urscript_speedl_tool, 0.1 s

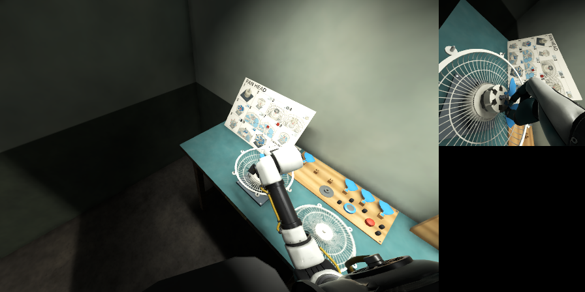R 217 591 445, 27 96 7, -18 -2 98, 0, tips 14 36 125, 16 57 126, 6 44 67, -10 41 60, -21 38 55. Base. Head -15 46. Camera 708, 0 72 69, 100 0 0

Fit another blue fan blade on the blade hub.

speedl(in_tool([0.000, 0.000, 0.000, 0.00, 0.00, 0.00]), a=5)
rq_move(237)
set_thumb([0.000, 0.000, 0.000])
set_index([0.000, 0.000, 0.000])
set_middle([0.000, 0.000, 0.000])
set_ring([0.000, -0.005, 0.016])
set_little([0.000, 0.000, 0.010])
set_base([0.000, 0.000, 0.00])
set_head([0.00, 0.00])
